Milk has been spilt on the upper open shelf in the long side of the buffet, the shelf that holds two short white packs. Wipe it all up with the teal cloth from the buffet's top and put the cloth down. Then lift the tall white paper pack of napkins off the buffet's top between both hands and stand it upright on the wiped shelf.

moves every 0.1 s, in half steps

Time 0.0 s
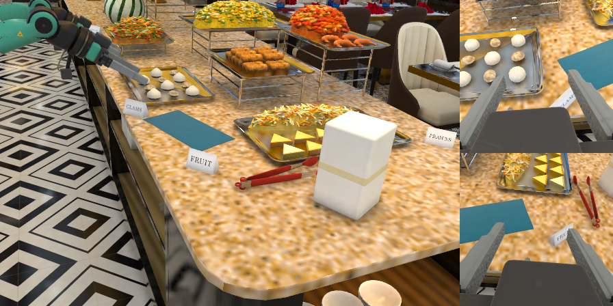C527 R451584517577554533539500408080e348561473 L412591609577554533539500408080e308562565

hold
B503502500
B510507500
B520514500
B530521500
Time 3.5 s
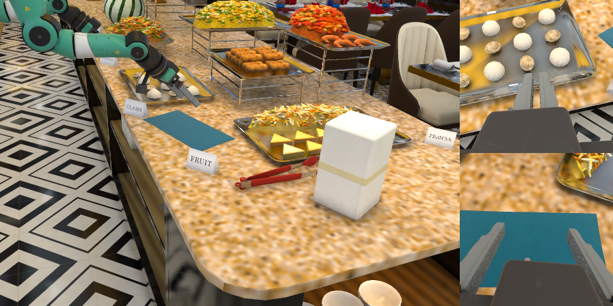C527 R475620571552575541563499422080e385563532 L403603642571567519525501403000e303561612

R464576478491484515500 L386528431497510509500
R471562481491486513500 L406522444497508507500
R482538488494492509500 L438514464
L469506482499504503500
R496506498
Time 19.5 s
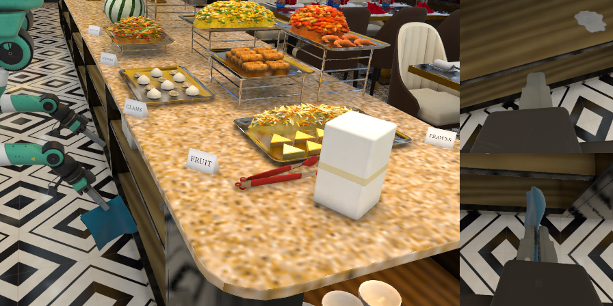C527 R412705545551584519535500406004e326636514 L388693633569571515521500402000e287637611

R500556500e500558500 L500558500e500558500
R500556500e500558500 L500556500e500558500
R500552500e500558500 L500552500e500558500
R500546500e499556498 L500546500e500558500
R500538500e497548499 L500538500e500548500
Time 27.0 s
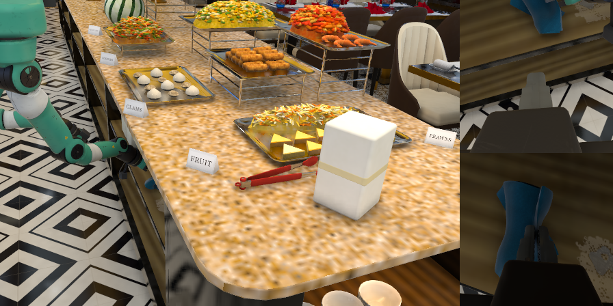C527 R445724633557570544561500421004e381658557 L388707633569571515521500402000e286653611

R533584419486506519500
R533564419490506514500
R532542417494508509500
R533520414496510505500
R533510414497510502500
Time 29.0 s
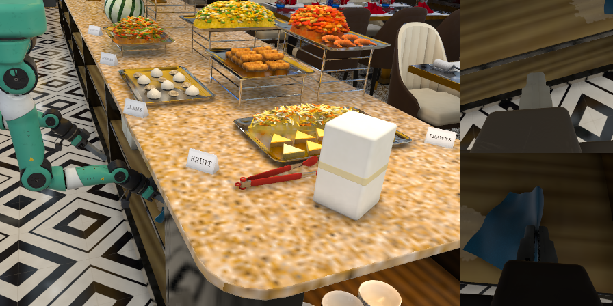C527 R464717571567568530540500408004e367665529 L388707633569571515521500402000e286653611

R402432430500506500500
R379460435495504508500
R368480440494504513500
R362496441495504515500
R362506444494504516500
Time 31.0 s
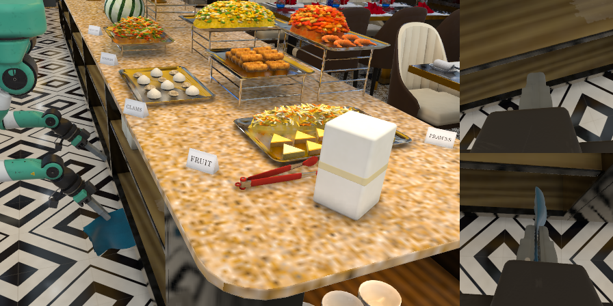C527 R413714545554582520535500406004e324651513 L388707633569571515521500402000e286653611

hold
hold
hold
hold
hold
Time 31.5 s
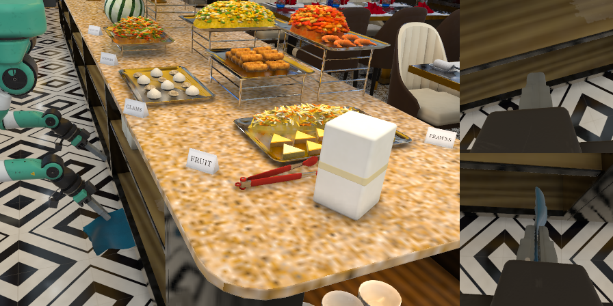C527 R413714545554582520535500406004e324651513 L388707633569571515521500402000e286653611

hold
hold
hold
hold
hold
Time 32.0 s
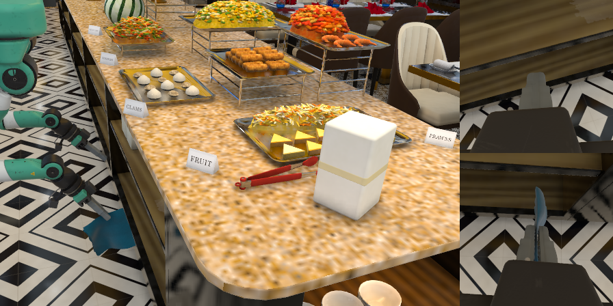C527 R413714545554582520535500406004e324651513 L388707633569571515521500402000e286653611

hold
hold
hold
R500496500 L500498500
R500490500e500492500 L500492500e500492500
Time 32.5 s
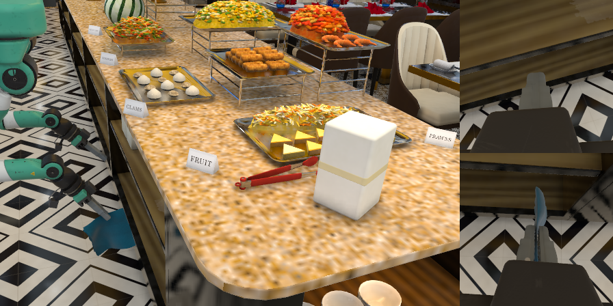C527 R413714545554582520535500406004e324651513 L388707633569571515521500402000e286653611

R500482500e500484500 L500482500e500484500
R500474500e501472502 L500472500e500472500
R500464500e501462502 L500464500e500462500
R500456500e501454502 L500454500e500452500
R500446500e500448500 L500446500e500446500
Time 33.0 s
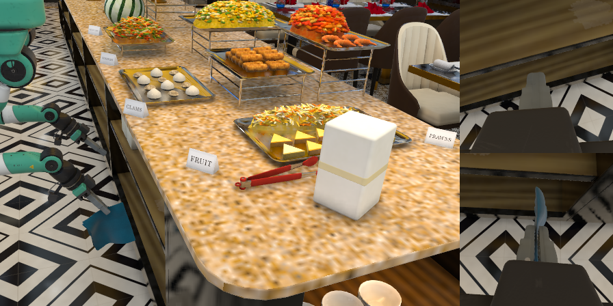C527 R413707545554582520535500406004e324645513 L388700633569571515521500402000e286648611

R500438500e500444500 L500438500e500444500
R500432500e499442498 L500432500e500442500
R500434500e499442498 L500434500e500442500
R500438500e500442500 L500438500e500442500
R500440500e500442500 L500440500e500442500
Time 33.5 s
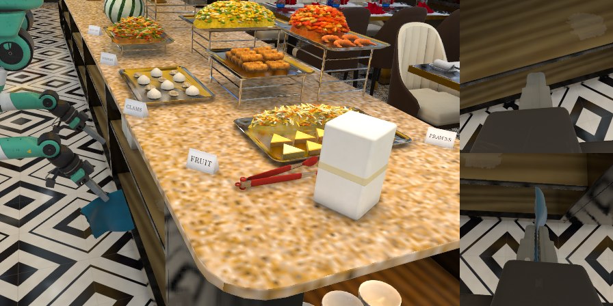C527 R413695545554582520535500406004e323634513 L388687633569571515521500402000e286637611

R500440500e500442500 L500442500e500442500
R500444500e500442500 L500444500e500442500
R500444500e500442500 L500444500e500442500
R500442500e500442500 L500442500e500442500
R500442500e500442500 L500442500e500442500
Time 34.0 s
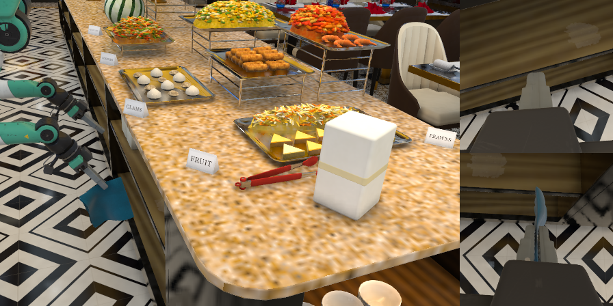C527 R413683545554582520535500406004e323623513 L388676633569571515521500402000e286625611

R500440500e500442500 L500442500e500442500
R500444500e500442500 L500444500e500442500
R500440500e500442500 L500442500e500442500
R500442500e500442500 L500442500e500442500
R500442500e500444500 L500442500e500442500
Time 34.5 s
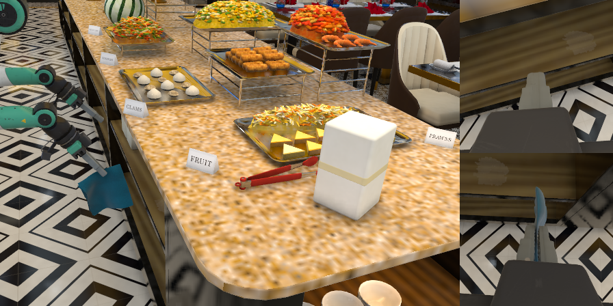C527 R413671545554582520535500406004e323611513 L388664633569571515521500402000e286614611

R500446500e501444502 L500444500e500444500
R500444500e500444500 L500442500e500444500
R500444500e500444500 L500444500e500444500
R500444500e500444500 L500444500e500444500
R500446500e500444500 L500446500e500444500
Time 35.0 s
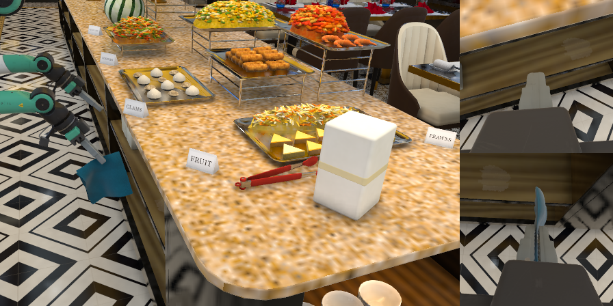C527 R413660545554582520535500406004e323600513 L388653633569571515521500402000e286603611

R500444500e500444500 L500444500e500444500
R500444500e500444500 L500446500e500444500
R500442500e500444500 L500444500e500444500
R500442500e500444500 L500444500e500444500
R500442500e500444500 L500442500e500444500
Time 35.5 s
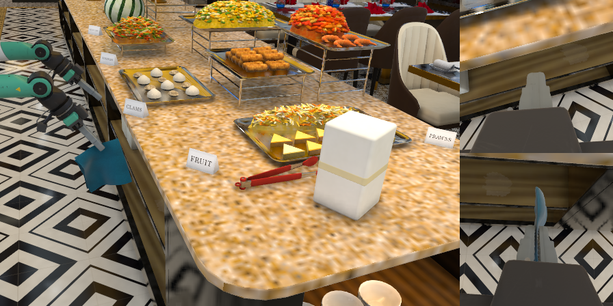C527 R413649545554582520535500406004e323589513 L388642633569571515521500402000e286592611

R500444500e500444500 L500444500e500444500
R500446500e501444502 L500446500e500444500
R500446500e501444502 L500446500e500444500
R500444500e501444502 L500444500e500444500
R500444500e500444500 L500442500e500444500
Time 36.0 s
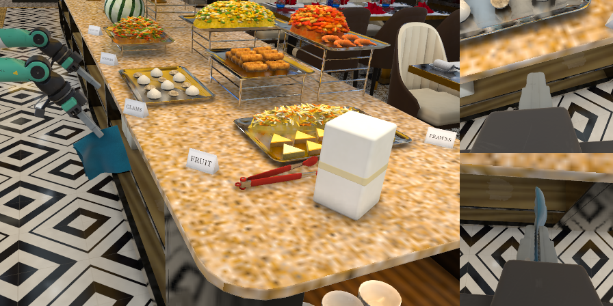C527 R413639545554582520535500406004e323578513 L388632633569571515521500402000e286581611

R500444500e500444500 L500444500e500444500
R500446500e500444500 L500446500e500444500
R500446500e500444500 L500448500e500444500
R500450500e503444501 L500452500e503444501
R500458500e503448501 L500458500e503446501
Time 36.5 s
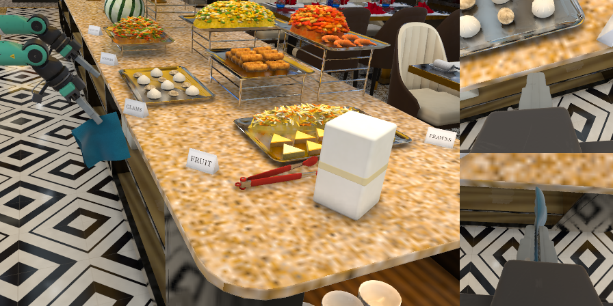C527 R413628545554582520535500406004e323567513 L388621633569571515521500402000e286569611

R500468500e503458501 L500466500e503458501
R500478500e501472502 L500476500e501472502
hold
R500492500
hold
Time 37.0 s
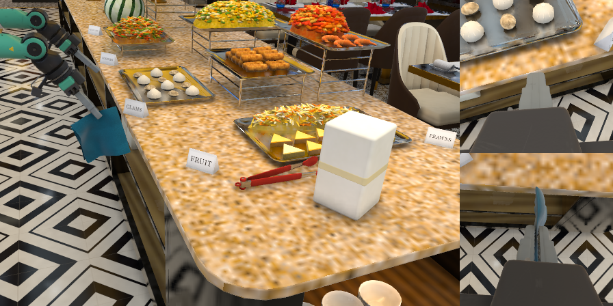C527 R413624545554582520535500406004e324561513 L388617633569571515521500402000e286564611

hold
hold
hold
R509464503503500493500
R522428508506500484500
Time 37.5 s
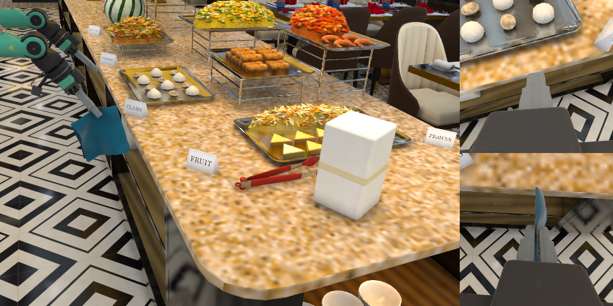C527 R413623546554582520535500406004e323561513 L388617633569571515521500402000e286564611

R542390513510502475500
R560376516512502466500
R590384518512506464500
R616404518512508464500
R636432519512508466500
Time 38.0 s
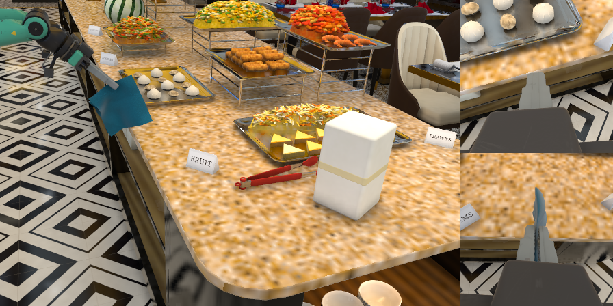C527 R428601549571566524532500405004e325563515 L388617633569571515521500402000e286564611

R646454520510506472500
R651476524508500478500
R652492528505496485500
R652506533502492489500
R645516537501488494500
